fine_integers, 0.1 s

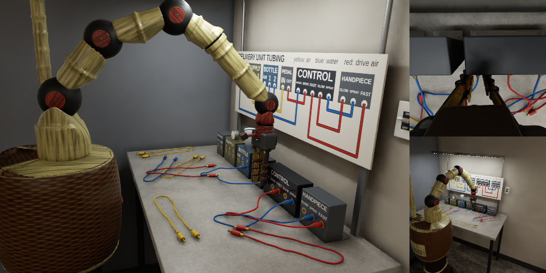R 692 -108 66, -2 0 -100, 2 -100 0, 24. Base. Camera 128 -1084 516, 32 91 -26, 94 -33 2
69198,-10755,6555,31405,339,-241,2432,0,0,0

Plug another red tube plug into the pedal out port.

69201,-10810,7062,31412,345,-247,2429,2,-4,-2
